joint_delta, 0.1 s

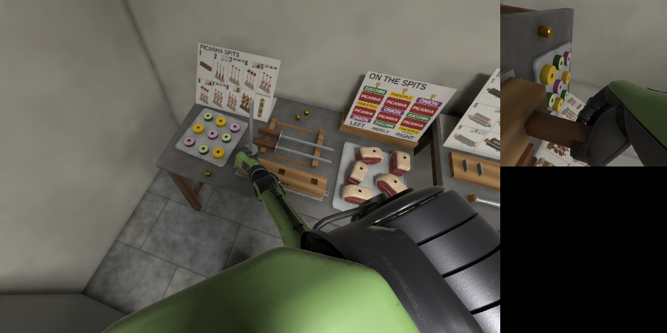R joints 0 3 73 -1 -69, 558 -221 154, 69 -58 -43, 66 75 5, 20, tips 16 28 124, 25 63 125, 7 64 125, -10 43 56. Torso joints 877. Base. Camera 112 -27 895, 46 -20 -87, -40 -92 0

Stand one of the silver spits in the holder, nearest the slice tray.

R507499472521499485t503531487i497484494m499486494r500500500 B500500500
